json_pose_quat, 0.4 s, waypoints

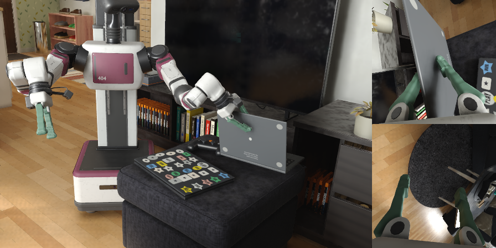R 664 -162 614, 46 18 -87, 89 -1 46, 100. L 571 504 603, 6 72 -69, 62 -57 -54, 10. Camera 1787 134 1047, -93 11 -34, 11 99 4
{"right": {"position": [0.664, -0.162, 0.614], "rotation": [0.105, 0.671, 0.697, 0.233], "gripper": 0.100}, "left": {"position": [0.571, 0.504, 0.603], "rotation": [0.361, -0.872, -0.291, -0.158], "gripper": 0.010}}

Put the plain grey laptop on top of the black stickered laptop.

{"right": {"position": [0.663, -0.163, 0.615], "rotation": [0.105, 0.670, 0.696, 0.234]}, "left": {"position": [0.570, 0.503, 0.607], "rotation": [0.393, -0.865, -0.278, -0.143], "gripper": 0.000}}
